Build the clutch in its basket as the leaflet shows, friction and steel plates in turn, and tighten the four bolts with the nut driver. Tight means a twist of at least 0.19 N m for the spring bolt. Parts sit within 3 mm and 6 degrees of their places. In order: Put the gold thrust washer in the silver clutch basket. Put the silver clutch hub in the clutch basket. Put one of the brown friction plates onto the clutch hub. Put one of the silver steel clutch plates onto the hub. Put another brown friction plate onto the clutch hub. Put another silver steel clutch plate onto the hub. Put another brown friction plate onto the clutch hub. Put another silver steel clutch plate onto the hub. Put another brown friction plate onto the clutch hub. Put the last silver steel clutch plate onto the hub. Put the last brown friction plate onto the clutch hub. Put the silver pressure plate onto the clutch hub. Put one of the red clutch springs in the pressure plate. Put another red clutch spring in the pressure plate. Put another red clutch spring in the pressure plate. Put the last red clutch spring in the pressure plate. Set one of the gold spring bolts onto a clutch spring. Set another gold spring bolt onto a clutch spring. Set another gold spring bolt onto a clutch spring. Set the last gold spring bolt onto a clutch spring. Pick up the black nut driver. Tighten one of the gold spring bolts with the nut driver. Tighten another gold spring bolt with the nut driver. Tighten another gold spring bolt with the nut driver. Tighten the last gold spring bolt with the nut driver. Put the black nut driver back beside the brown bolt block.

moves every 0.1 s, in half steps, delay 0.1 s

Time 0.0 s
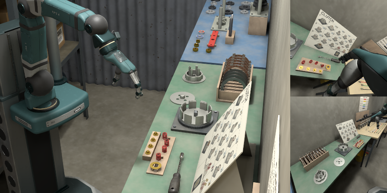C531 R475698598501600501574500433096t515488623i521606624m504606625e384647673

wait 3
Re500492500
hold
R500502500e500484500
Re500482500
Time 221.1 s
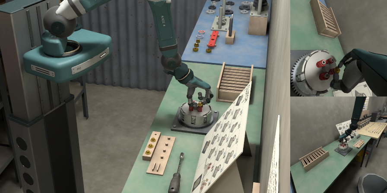C531 R544741636506598480596500529011t518528607i518565608m506544565e490604634

R500492500m500499507
R500476500m500500505
R495472495500502500500m500501504
R484480488500504500500
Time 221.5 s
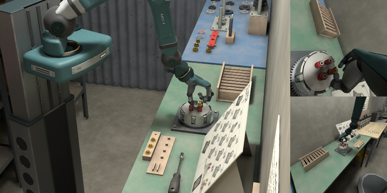C531 R544738636506598480596500529010t518529607i518565608m506543572e489602634

R469496480501506502500
R459508472500506500500
R443522462500510500500
R426532451500512500500
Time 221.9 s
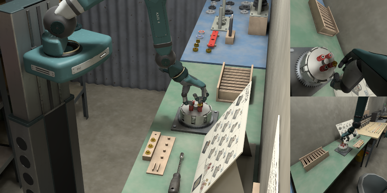C531 R537738631505598480597500525010t518529607i518565608m506543574e487600632

R415538441500516500500
R405542436500520500500
R404544432501522502500
R404542432501524502500
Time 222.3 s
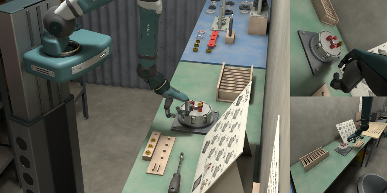C531 R517747618502598480599500510010t518529607i518565608m506543574e490607621

R409538437498522501500
R420534446498520501500
R437528456500518500500
R457520467500514500500
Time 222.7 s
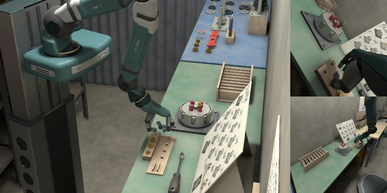C531 R502753608499598480600500497010t518529607i518565608m506543574e492614611

R473512479500508500500
R487504489
hold
R499500498500500500500
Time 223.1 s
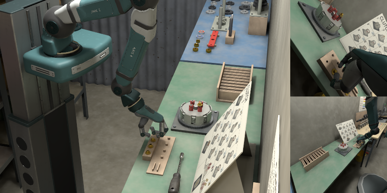C531 R497755604498598479600500491010t518529607i518565608m506543574e492618605

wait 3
R499508498
R499516498
R499520498
R502516499500500500500
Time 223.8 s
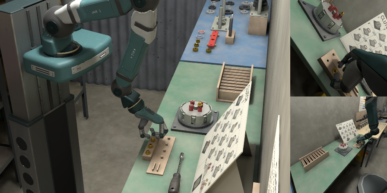C531 R497757604498598479600500491010t518529607i518565608m506543574e493620605

R500508500
hold
hold
Rt500505500i501496501
hold
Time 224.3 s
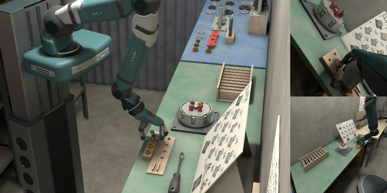C531 R497759604498598479600500491010t518529607i518564607m506543574e493622604

Ri501495501
Rt500499499i499500500
Rt500502498i500497498m500500499
Rt501506497i501494497m500500497
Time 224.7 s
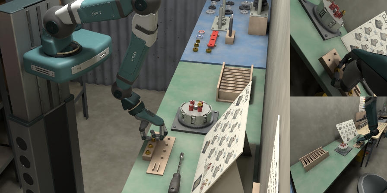C531 R497759604498598479600500491006t518531607i518562608m506543574e493622604

Rt501508496i502492496
Rm500500497
R500500500t500509496i501491496m500500497
R500498500m500500497
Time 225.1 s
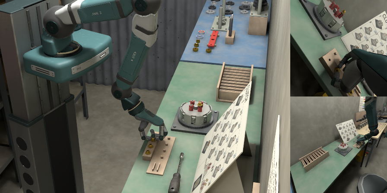C531 R497759604498598479600500491006t518531606i519562607m506543571e493622604

R500496500m500500497
R499494498
R499494498m500500497
R500496500
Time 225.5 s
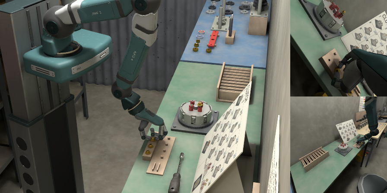C531 R497758604498598479600500491006t517531607i518561608m507544567e493621604

Rm500500497
hold
hold
R500482500m500501499
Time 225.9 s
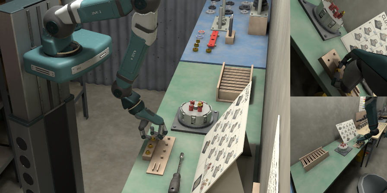C531 R497758604498598479600500491006t517531607i518561608m507544564e493621604

R503466503
R516460514500494500500
R532464526500488500500
R553466541500482500500
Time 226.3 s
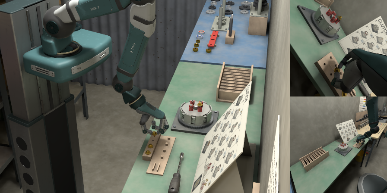C531 R500751605499598479600500494006t517531607i518561608m507544563e491615607

R568466557500478500500
R584462569500474500500
R593458577500472500500
R598456582500474500500
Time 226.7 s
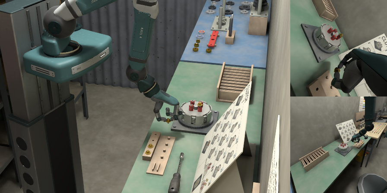C531 R517743619503598479599500513006t517531607i518561607m507545563e488602623

R599456584502476499500
R597458583502478499500
R589460577500482500500
R575466566500486500500
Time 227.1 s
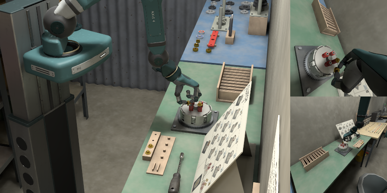C531 R535735634506598480596500527006t517531607i518561607m507545563e485598632

R559474552502490499500
R540496536502492499500
R526516526
R514532513
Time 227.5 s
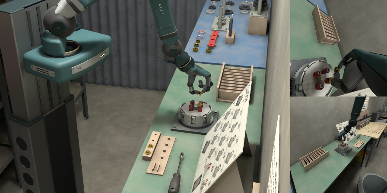C531 R546732644507598480594501534006t517532607i518561608m507545563e484597638

R504534505
R499524502
hold
hold
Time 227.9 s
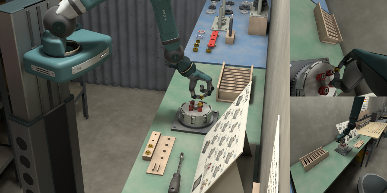C531 R547738645507598481594500534006t517532607i518561608m507545563e488602639

hold
R499502498
R499504496
R499504496
R499502498
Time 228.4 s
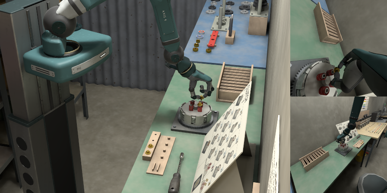C531 R547738645507598481594500534006t517532607i518561608m507545563e489603639

R499504498
R500506500
R500506500
R498506501
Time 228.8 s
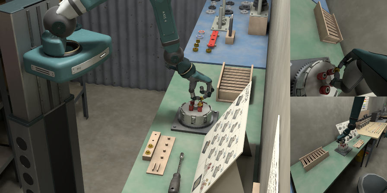C531 R547739644507598481594500534006t517532607i518561608m507545563e489604639

R498508499
R500508500
R500504500
hold
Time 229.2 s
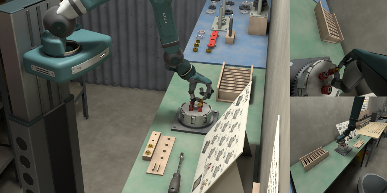C531 R546741644507598481594500534006t517531607i518561608m507545563e490605639

hold
R500500500t501507497i501494498
Rt500502499i500498499
Rt500499500i500501500
Rt500496501i500503500
hold
Rt500498500i499503500m500499503
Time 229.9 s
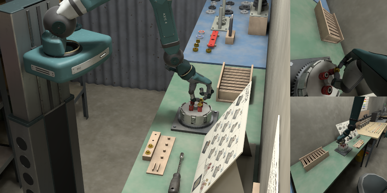C531 R546741644507598481594500534008t517530607i518562608m507545563e490605639

Rt500500499m500500506
Ri500501500m500500506
R500496500m500500506
R500482500m500499505
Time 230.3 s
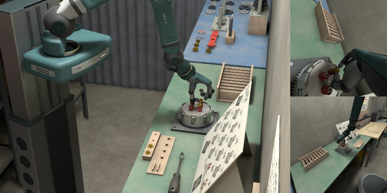C531 R546741644507598481594500534011t517528607i518565608m507544569e490604639

R498468499t501501500m500500504
R491462492500500500500
R482468482500502500500
R471488471500506500500
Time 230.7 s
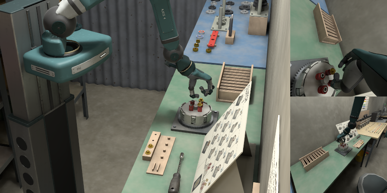C531 R546735644507598481594500534010t518529607i518565608m507544573e487600638

R459508460500508500500
R445524447500512500500
R431532432500516500500
R417538420500520500500
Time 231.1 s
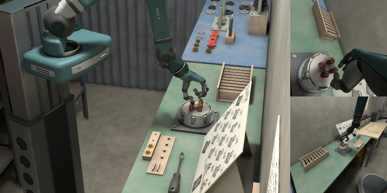C531 R538736636506598480596500528010t518529607i518565608m507544574e486598634

R411540415500524500500
R408542412501526502500
R410542409499528502500
R410540409498530501500
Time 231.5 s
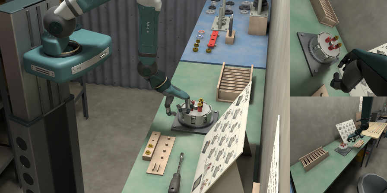C531 R520744619503598480599500512010t518529607i518565608m507544574e489603623

R413538413500530500500
R419536421500530500500
R431530432498526501500
R450522448498520501500
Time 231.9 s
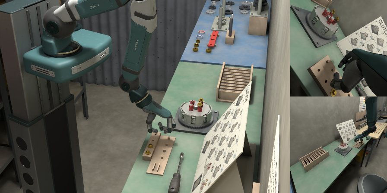C531 R502752602498598480600500491010t518529607i518565608m507544574e490613606

R464516462498514501500
R479508479
hold
hold
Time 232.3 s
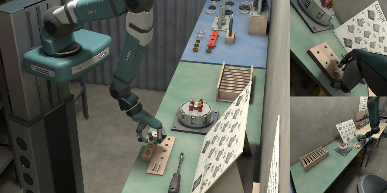C531 R495755594496598480598500480010t518529607i518565608m507544574e488618597

hold
R501510498500502500500
R501518498
R501520498
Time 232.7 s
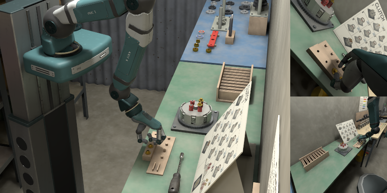C531 R495757594496598480598500479010t518529607i518565608m507544574e488618596

R499516498
R498510501
hold
hold
Rt500504500i500496501
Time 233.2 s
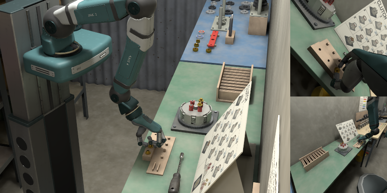C531 R495759594496598480598500479010t518529607i518565607m507544574e489622596

hold
Rt500504500i500496501
Rt500498500i501496501
Rt500500499i500499500
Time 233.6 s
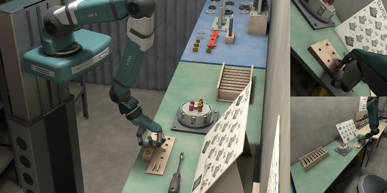C531 R495759594496598480598500479006t518531607i518562608m507544574e489622596

Rt501503498i501496498m500500498
Rt501508496i501494497m500500497
Rt501508496i501493497m500500497
Rt500509496i501492497m500500497
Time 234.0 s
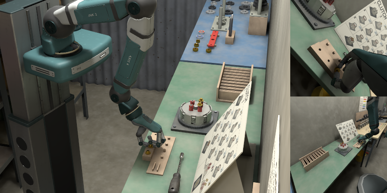C531 R495759594496598480598500479006t518531606i518561607m507544571e489622596

R500502500m500500497
R500500500m500500497
R500498500m500500497
R500496500
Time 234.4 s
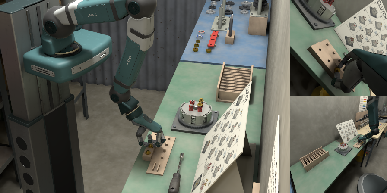C531 R495759594496598480598500479006t517532606i518561608m507544567e489622596

R500494500t501508496m500500497
R498494501
Rm500500497
hold
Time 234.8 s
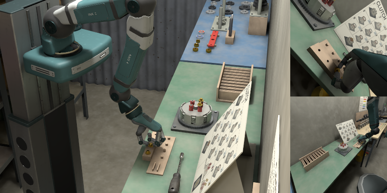C531 R495758594496598480598500479006t517532606i518561608m507544565e489621596

hold
R502482499
R505464503500498500500
R518460518500492500500
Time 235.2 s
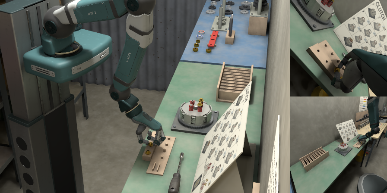C531 R495755594496598480598500480006t517532606i518561608m507544563e488619596

R533466534500486500500
R553468554500478500500
R568466572500472500500
R584462588500466500500
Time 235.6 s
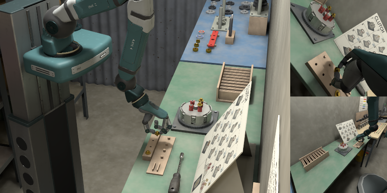C531 R503748602498598479600500492006t517532606i518561608m507544563e488610605

R590458597500466500500
R594456602502468499500
R591458601502470499500
R585462592500474500500
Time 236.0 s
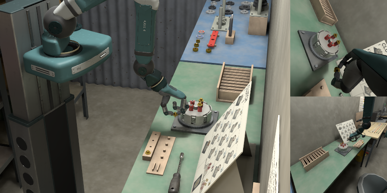C531 R521740621503598479599500515006t518532606i518561608m507544563e487600623

R573468581500478500500t501508497i502491495m500501500
R553480562502486499500
R538492545502490499500
R520512526
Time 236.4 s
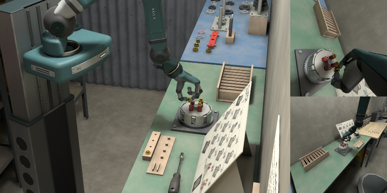C531 R534734636506598480596500529006t518532607i518561608m507545563e484596634

R508524512
R501520504
hold
R498502501
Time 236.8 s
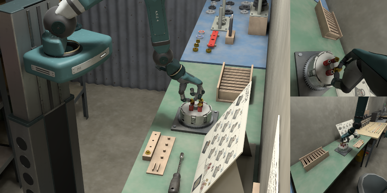C531 R536738638506598480595500530006t518531607i518561608m507545563e487599636

hold
hold
hold
R499502498
R499504496
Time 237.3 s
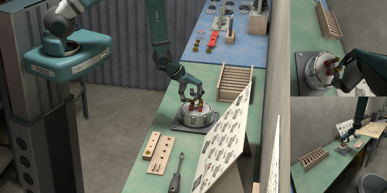C531 R536738639506598480595500530006t518531607i518561608m507545563e487600636

hold
R499502498
R500504500
R500506500
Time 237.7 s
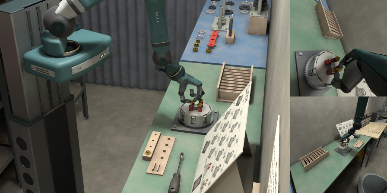C531 R536738638506598480595500530006t518531607i518561608m507545563e487600635

R500506500
R500506500
R500508500
R500508500
